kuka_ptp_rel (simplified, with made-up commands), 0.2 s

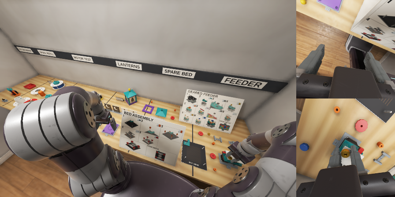R joints 36 21 33 97 0 29 -168, 355 -405 900, -1 0 -100, 74 67 0, 24. L joints 42 -11 12 130 0 49 -30, 235 348 1072, 1 1 -100, 21 -98 -1, 94. Torso joints 705. Base. Camera 20 24 1586, 69 22 -69, 30 -95 0

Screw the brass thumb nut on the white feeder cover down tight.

R: PTP_REL {A1 0.02, A2 0.00, A3 -0.01, A4 -0.01, A5 -0.02, A6 0.03, A7 -0.23}
